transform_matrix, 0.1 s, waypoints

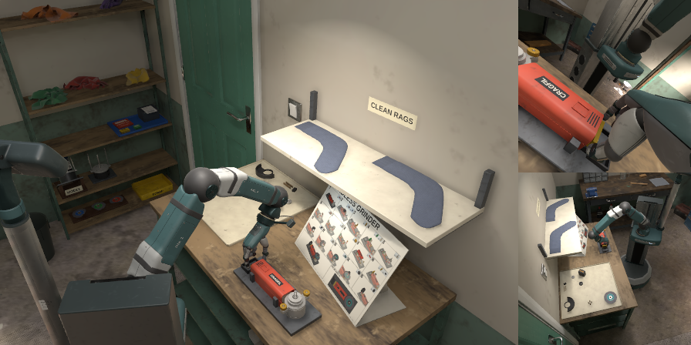R 304 -337 67, -12 -3 -99, -50 86 4, 33, tips 15 13 124, 15 80 125, 6 44 73. Base. Camera -809 -273 1139, 84 -6 -54, -9 -100 -2
matrix: -0.857 -0.501 -0.122 0.304 -0.501 0.865 -0.030 -0.337 0.121 0.035 -0.992 0.067; gripper: 0.033; thumb: 0.015 0.013 0.124; index: 0.015 0.080 0.125; middle: 0.006 0.044 0.073
base: 0.000 0.000 0.000

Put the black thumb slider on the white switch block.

matrix: -0.859 -0.497 -0.118 0.304 -0.496 0.867 -0.040 -0.337 0.122 0.024 -0.992 0.073; index: 0.015 0.078 0.125; middle: 0.006 0.044 0.074
